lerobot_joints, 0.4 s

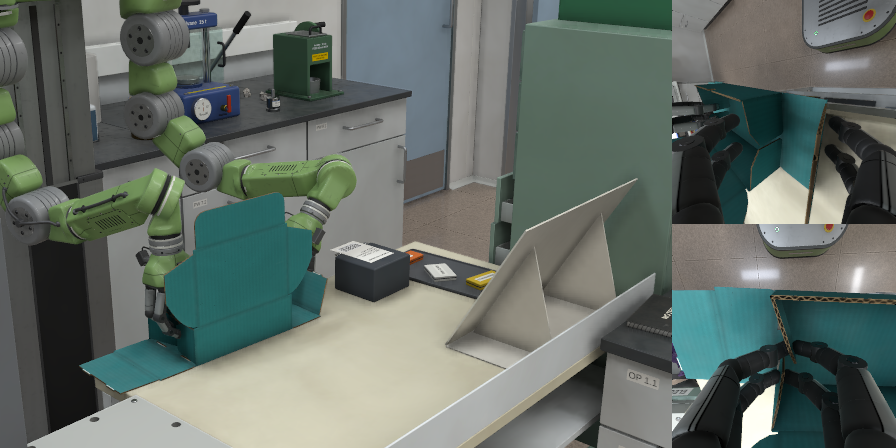R joints -13 -7 39 82 126 138 51, 485 -109 865, 9 0 -100, 2 100 0, 0, tips 19 1 141, 18 16 143, -18 4 142, -18 -11 142. L joints 18 -5 43 61 163 146 21, 474 159 872, -5 -67 -74, 6 74 -67, 99, tips 19 58 147, 18 -58 146, -18 -58 147, -18 58 147. Torso joints 735. Base. Camera 1729 -1087 1607, -62 71 -33, 75 66 0
{"right_j1.pos": -13.2, "right_j2.pos": -7.3, "right_j3.pos": 38.7, "right_j4.pos": 81.5, "right_j5.pos": 125.8, "right_j6.pos": 138.3, "right_j7.pos": 51.2, "right_grip.pos": 0, "right_thumb_x.pos": 18.7, "right_thumb_y.pos": 1.5, "right_thumb_z.pos": 140.8, "right_index_x.pos": 18.4, "right_index_y.pos": 15.8, "right_index_z.pos": 142.5, "right_middle_x.pos": -18.4, "right_middle_y.pos": 3.6, "right_middle_z.pos": 141.7, "right_ring_x.pos": -18.4, "right_ring_y.pos": -10.9, "right_ring_z.pos": 142.1, "left_j1.pos": 17.6, "left_j2.pos": -4.7, "left_j3.pos": 43.2, "left_j4.pos": 60.9, "left_j5.pos": 163.3, "left_j6.pos": 146.1, "left_j7.pos": 20.7, "left_grip.pos": 79, "left_thumb_x.pos": 18.7, "left_thumb_y.pos": 57.7, "left_thumb_z.pos": 146.8, "left_index_x.pos": 18.4, "left_index_y.pos": -57.6, "left_index_z.pos": 146.5, "left_middle_x.pos": -18.4, "left_middle_y.pos": -57.8, "left_middle_z.pos": 146.5, "left_ring_x.pos": -18.4, "left_ring_y.pos": 58.2, "left_ring_z.pos": 146.7, "t1.pos": 735.1, "forward.pos": 0.0, "left.pos": 0.0, "turn_left.pos": 0.0}

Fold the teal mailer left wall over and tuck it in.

{"right_j1.pos": -13.5, "right_j2.pos": -7.5, "right_j3.pos": 37.8, "right_j4.pos": 82.0, "right_j5.pos": 126.4, "right_j6.pos": 137.1, "right_j7.pos": 52.4, "right_grip.pos": 0, "right_thumb_x.pos": 18.9, "right_thumb_y.pos": 8.8, "right_thumb_z.pos": 136.7, "right_index_x.pos": 18.4, "right_index_y.pos": 9.7, "right_index_z.pos": 142.4, "right_middle_x.pos": -18.4, "right_middle_y.pos": -8.0, "right_middle_z.pos": 135.1, "right_ring_x.pos": -18.4, "right_ring_y.pos": 0.8, "right_ring_z.pos": 136.2, "left_j1.pos": 14.5, "left_j2.pos": -7.2, "left_j3.pos": 45.0, "left_j4.pos": 65.0, "left_j5.pos": 162.9, "left_j6.pos": 146.1, "left_j7.pos": 25.2, "left_grip.pos": 79, "left_thumb_x.pos": 18.7, "left_thumb_y.pos": 58.4, "left_thumb_z.pos": 146.7, "left_index_x.pos": 18.4, "left_index_y.pos": -58.0, "left_index_z.pos": 146.3, "left_middle_x.pos": -18.4, "left_middle_y.pos": -58.1, "left_middle_z.pos": 146.4, "left_ring_x.pos": -18.4, "left_ring_y.pos": 58.1, "left_ring_z.pos": 146.6, "t1.pos": 734.6, "forward.pos": 0.0, "left.pos": 0.0, "turn_left.pos": 0.0}
